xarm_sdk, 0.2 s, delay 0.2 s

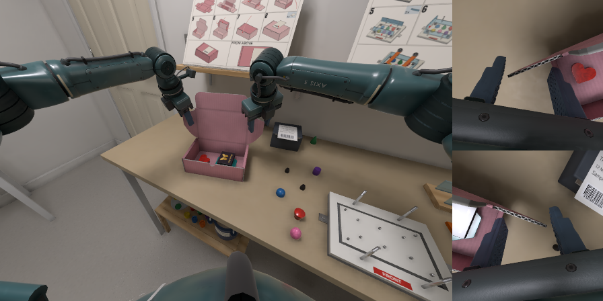R 588 -75 159, 40 -8 -91, 42 -87 26, 52. L 629 193 158, 39 -6 -92, -68 -69 -24, 52. Base. Camera 116 6 412, 78 6 -62, 7 -100 0
right.set_servo_cartesian([588.2, -75.0, 159.0, 164.3, -18.2, 30.9])
right.set_gripper_position(399)
left.set_servo_cartesian([629.0, 193.4, 157.9, -165.1, -18.2, -49.3])
left.set_gripper_position(401)
base.move(0.0, 0.0, 0.0)

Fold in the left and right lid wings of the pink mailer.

right.set_servo_cartesian([575.6, -70.1, 158.9, 164.5, -18.7, 29.9])
right.set_gripper_position(209)
left.set_servo_cartesian([615.8, 194.0, 158.0, -165.4, -18.6, -47.6])
left.set_gripper_position(211)
